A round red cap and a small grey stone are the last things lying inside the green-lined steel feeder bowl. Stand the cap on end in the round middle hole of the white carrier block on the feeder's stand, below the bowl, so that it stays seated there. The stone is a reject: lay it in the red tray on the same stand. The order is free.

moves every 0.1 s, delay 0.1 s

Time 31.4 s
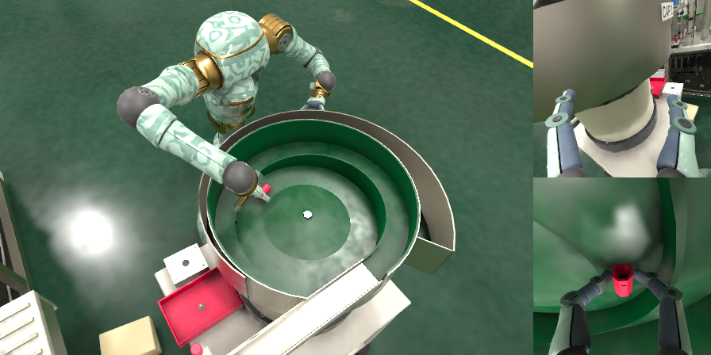C554 R494689375523591535419498558017t500486596i500514597e432627389 L529687441462507408414535538083t500550596i500451597e541704541

Rt500509496i500484493
Rt500516492i500476487
Rt500517492i500476487
Rt500517492
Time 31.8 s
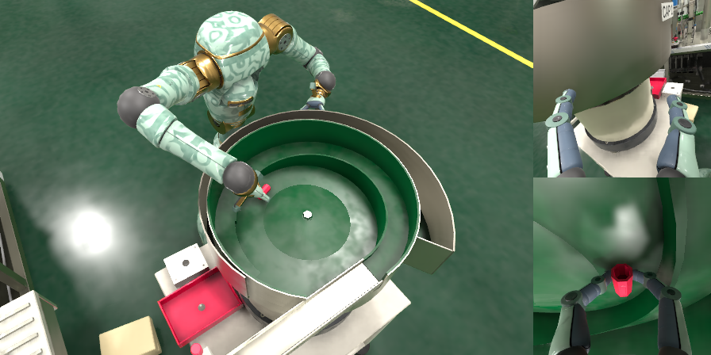C554 R494689375523591535419498558014t500488596i500512596e432627389 L529687441462507408414535538083t500550596i500451597e541704541

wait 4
R499500501
hold
hold
hold
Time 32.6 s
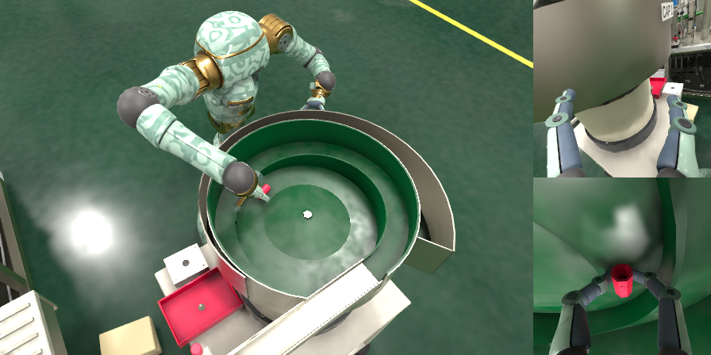C554 R494689375523591535419498558014t500488596i500512596e432627389 L529687441462507408414535538083t500550596i500451597e541704541

R499492501
R500483501
R501471503498499500500
R501463504497498500500
